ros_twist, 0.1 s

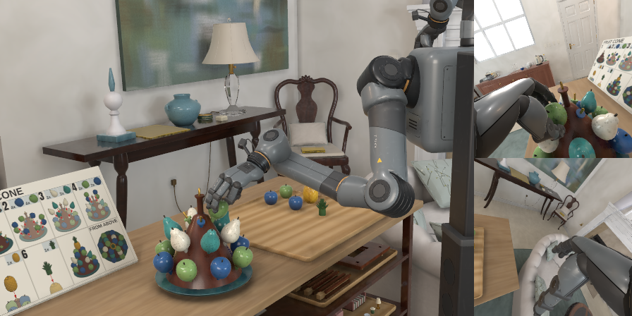R 544 -65 505, 0 0 -100, 100 0 0, 96, tips 17 -13 122, 29 106 123, 6 107 125, -18 107 121. L 66 635 201, -1 47 -88, 82 -51 -28, 43, tips 17 -16 124, 26 -76 125, 6 -76 125, -14 -43 56. Base. Camera -1316 632 645, 97 -3 -23, -4 -100 -4

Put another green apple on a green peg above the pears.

right_twist: {linear: {x: 0.000, y: 0.000, z: 0.000}, angular: {x: 0.00, y: 0.00, z: 0.00}}
right_gripper: {position: 0.096}
right_thumb: {thumb_x: 0.000, thumb_y: 0.000, thumb_z: 0.000}
right_index: {index_x: 0.000, index_y: 0.000, index_z: 0.000}
right_middle: {middle_x: 0.000, middle_y: 0.000, middle_z: 0.000}
right_ring: {ring_x: 0.000, ring_y: 0.000, ring_z: 0.000}
left_twist: {linear: {x: -0.004, y: 0.001, z: 0.001}, angular: {x: 0.01, y: 0.04, z: -0.04}}
left_gripper: {position: 0.029}
left_thumb: {thumb_x: -0.007, thumb_y: 0.060, thumb_z: 0.014}
left_index: {index_x: 0.005, index_y: -0.031, index_z: 0.006}
left_middle: {middle_x: 0.000, middle_y: -0.025, middle_z: 0.007}
left_ring: {ring_x: 0.000, ring_y: 0.000, ring_z: 0.000}
cmd_vel: {linear: {x: 0.000, y: 0.000}, angular: {z: 0.00}}
